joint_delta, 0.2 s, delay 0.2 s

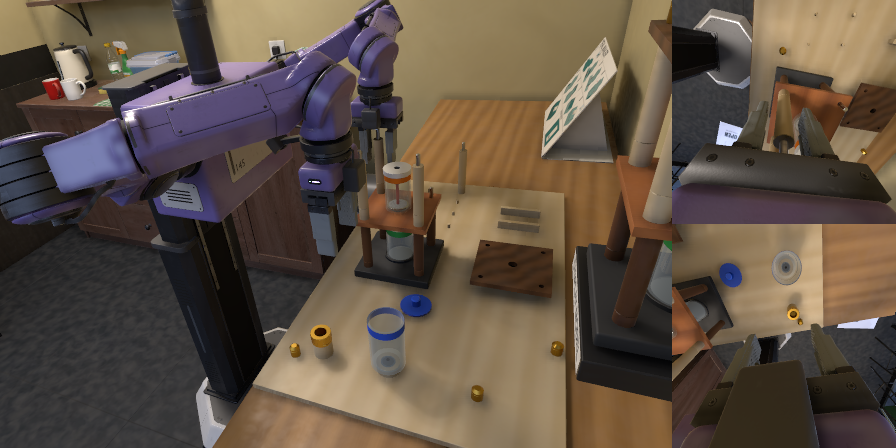R joints 136 61 60 112 -28 -115 83, 446 -269 265, 0 0 -100, 0 -100 0, 70. L joints 119 32 80 112 -32 -105 21, 401 56 236, 0 0 -100, 100 1 0, 42. Torso joints 716. Base. Camera 696 -769 627, -38 76 -53, 92 39 -10

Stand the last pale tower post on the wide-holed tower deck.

L586486517432635412504500 B500500500
